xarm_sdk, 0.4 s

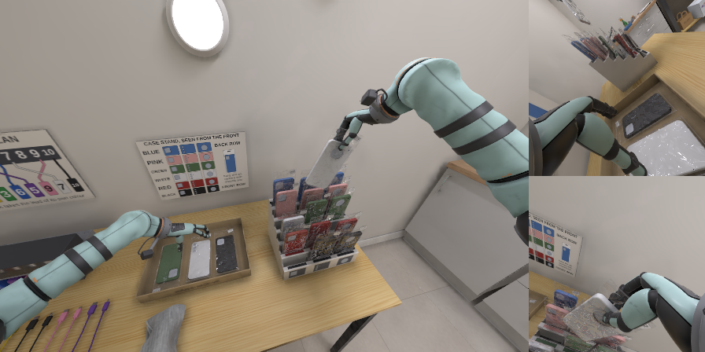R 576 -147 468, -5 35 -94, 99 14 0, 6, tips 13 26 104, 21 44 106, 5 44 105. L 464 305 118, 11 -11 -99, -57 81 -15, 81, tips 13 11 103, 18 -88 105, 3 -89 105. Base. Head 6 32. Camera 109 11 674, 82 9 -57, 11 -99 0
right.set_servo_cartesian([576.4, -146.6, 467.9, 179.8, -20.5, 98.1])
right.set_gripper_position(66)
right.move_thumb(12.7, 25.6, 104.5)
right.move_index(21.1, 44.3, 105.9)
right.move_middle(5.4, 44.4, 104.8)
left.set_servo_cartesian([463.9, 305.2, 117.9, -171.2, 1.2, -144.5])
left.set_gripper_position(850)
left.move_thumb(13.2, 10.8, 103.1)
left.move_index(17.6, -87.8, 104.7)
left.move_middle(3.2, -89.4, 105.2)
base.move(0.0, 0.0, 0.0)
head.move(6.1, 31.9)

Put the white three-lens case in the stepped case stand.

right.set_servo_cartesian([579.5, -226.9, 461.6, 172.8, -9.7, 108.5])
right.set_gripper_position(0)
right.move_thumb(15.1, 40.4, 99.7)
right.move_index(18.6, 36.6, 102.9)
right.move_middle(4.8, 38.3, 101.6)
left.set_servo_cartesian([466.6, 306.1, 71.6, -177.6, 0.1, -158.5])
left.move_thumb(13.2, 11.0, 103.5)
left.move_index(17.6, -88.2, 104.7)
base.move(-0.1, 0.0, 0.0)
head.move(6.1, 32.1)
